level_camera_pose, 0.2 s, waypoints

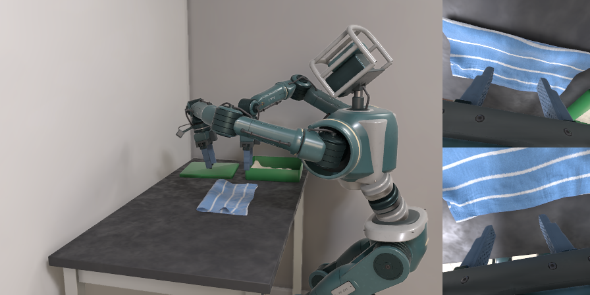R 93 388 1575, 0 100 0, 19 1 98, 66. L -43 386 1605, 24 97 -5, 19 0 98, 66. Base. Camera 1300, 0 20 98, 100 1 0
R523597644500600500519501598066 L489597651524597495519500598066 B500500500

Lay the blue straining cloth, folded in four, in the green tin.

R522604644500600500520501598066 L490604651524597495520500598066
